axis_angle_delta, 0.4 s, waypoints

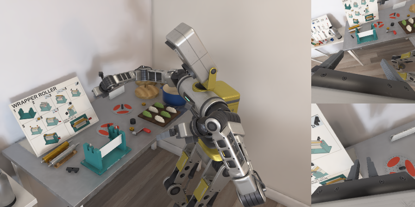R 483 -476 1012, 28 -65 -71, -92 -39 -1, 22. L 309 240 1173, 49 -63 -60, -87 -30 -40, 110. Base. Camera 636 972 1794, -30 -81 -51, -94 35 -1

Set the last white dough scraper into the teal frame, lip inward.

right position: -4.0 -9.4 -1.1; rotation: -0.01 0.00 -1.00 25.5
left position: 0.0 0.0 0.0
base: 0.0 0.0 0.0
